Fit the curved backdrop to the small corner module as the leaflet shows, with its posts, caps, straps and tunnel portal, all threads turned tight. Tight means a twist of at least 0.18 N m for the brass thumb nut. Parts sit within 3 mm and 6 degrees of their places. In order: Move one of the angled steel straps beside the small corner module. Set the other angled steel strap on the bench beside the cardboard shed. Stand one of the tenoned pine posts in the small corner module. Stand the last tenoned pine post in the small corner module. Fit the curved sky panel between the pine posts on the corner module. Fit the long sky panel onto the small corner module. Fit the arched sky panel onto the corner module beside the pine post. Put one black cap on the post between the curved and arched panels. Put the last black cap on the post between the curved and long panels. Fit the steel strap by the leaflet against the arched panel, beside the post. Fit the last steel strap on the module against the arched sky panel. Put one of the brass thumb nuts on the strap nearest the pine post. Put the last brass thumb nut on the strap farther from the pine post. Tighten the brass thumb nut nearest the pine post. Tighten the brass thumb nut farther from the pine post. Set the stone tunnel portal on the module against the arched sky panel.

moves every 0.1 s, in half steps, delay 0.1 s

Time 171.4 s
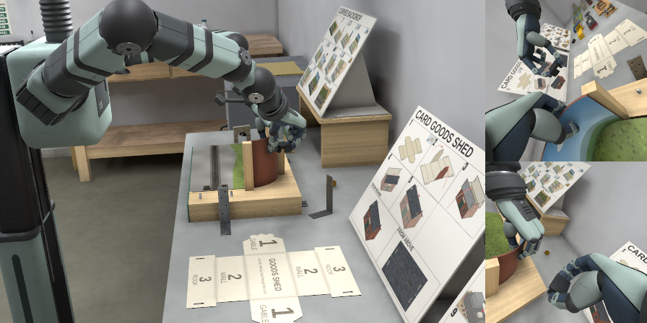C520 R517597541486595528589499546026t513517605i520556605m505556605r491537547e451521478 L510610570502600500438502578003t513470604i520454605m505456605r492469550e463552650

Lt500505500i500495500m500495500
Lt499506500i500494500m500491500r500500502
Li500494500r500499504
Lt499502500r500498505
hold
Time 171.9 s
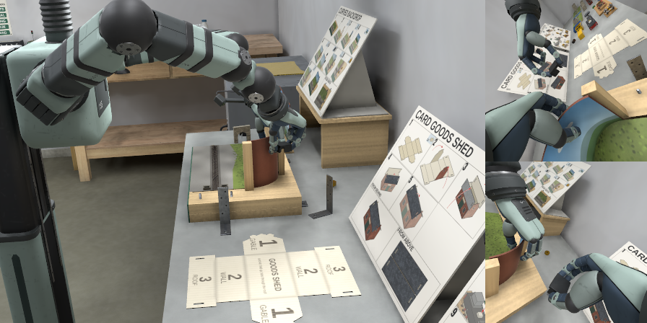C520 R517597540486595528589499546026t513517605i520556605m505556605r491537547e451521478 L510610570503600500438502578015t513476604i520448605m505448605r492468552e463552650

Lm500499500r500498504
Lr500499503
Lr500499503
L498496501i500499500r500499503
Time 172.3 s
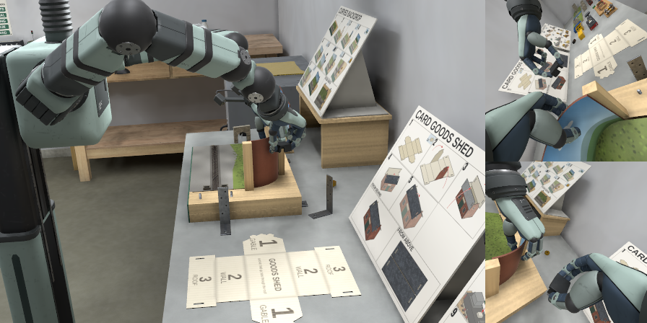C520 R517597541486595528589499546026t513517605i520556605m505556605r491537547e451521478 L510609571503600500438502578016t512475604i520447605m505447605r492466554e463552650

L498486501r500499504
L498474501e501496497
L496462502r500500499
L496460502
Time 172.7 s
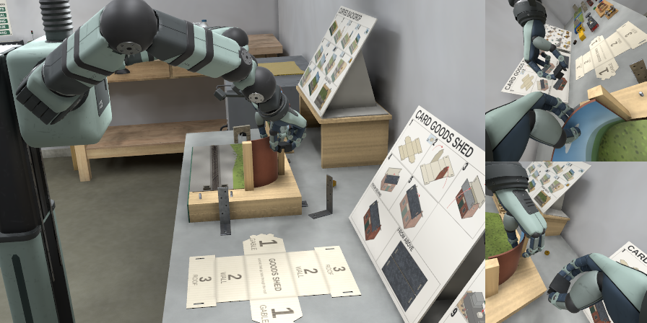C520 R517597541486595528589499546026t513517605i520556605m505556605r491537547e451521478 L510605570502600500438502578016t512475604i520446605m505447605r492466558e463550650

L496460502r500501498
L496470502
hold
L498496501
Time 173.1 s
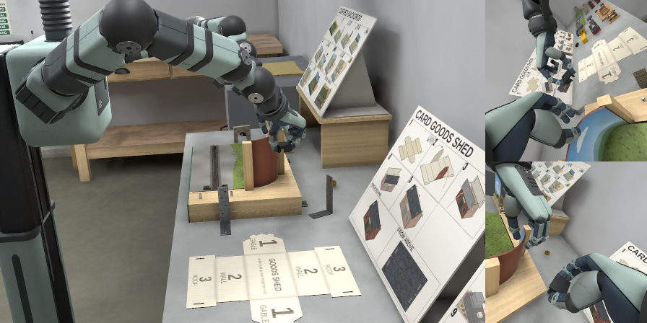C520 R517597540486595528589499546026t513517605i520556605m505556605r491537547e451521478 L510599571503600500438502578016t512475604i520446605m505447605r492466556e463546649

hold
hold
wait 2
L496474502500498500500t500501500i500498500m500498500
L499452507500494500500t500502500
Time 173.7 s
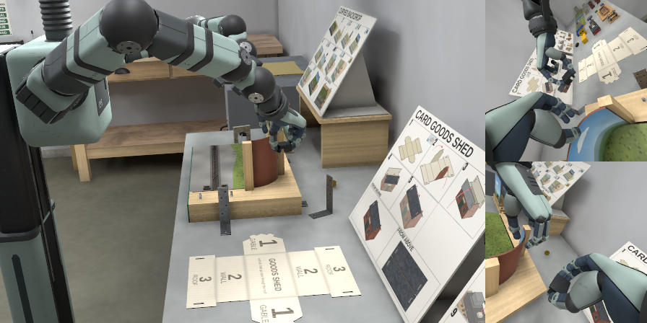C520 R517597540486595528589499546026t513517605i520556605m505556605r491537547e451521478 L510598571502600500438502578016t512475604i520446605m505447605r492466556e463545649

L501456534500488500500
L506472567500480500500
L511486589500478500500e476502553
L511500599500478500500e472512559
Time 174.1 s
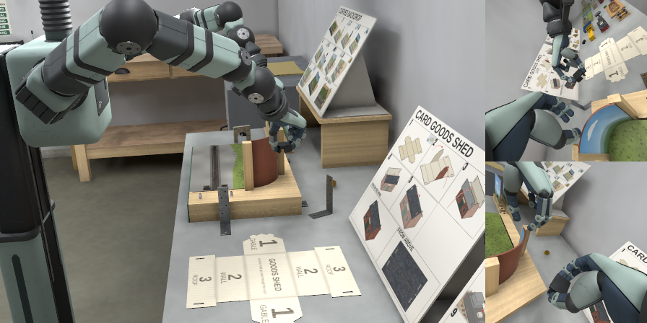C520 R517597540486595528589499546026t513517605i520556605m505556605r491537547e451521478 L512590580503600500429502571020t512477604i520444605m505445605r492466556e459542657

L512506603498478501500e469514560
L512506603498478501500e467512557
L511504599500480500500e467510550
L510504598500480500500e468510543
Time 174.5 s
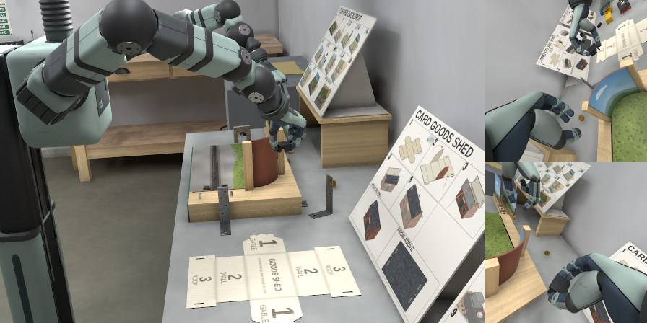C520 R517597541486595528589499546026t513517605i520556605m505556605r491537547e451521478 L515591603502600499418502558020t512477604i520444605m505445605r492466556e451544670

L511504599500478500500e465510542
L513504601500478500500e468510537
L513504601500478500500
L511506599500478500500
